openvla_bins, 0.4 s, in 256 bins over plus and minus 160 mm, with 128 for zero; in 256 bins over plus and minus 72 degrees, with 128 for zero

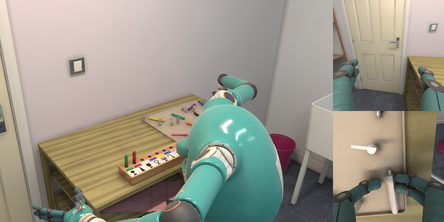R 336 21 2151, -3 89 46, 80 -25 54, 26, tips 0 -23 130, 12 20 130, -12 20 130. L -354 294 1121, -75 -27 61, 67 -26 70, 126, tips 0 75 145, 12 -74 147, -12 -74 147. Base. Camera 977, 3 -89 -45

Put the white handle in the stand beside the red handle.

124 133 127 128 128 128 53 128 128 128 128 128 128 128 129 129 128 128 128 128 128 128 255 128 128 128 128 128 128 128 128 128 128 128 128
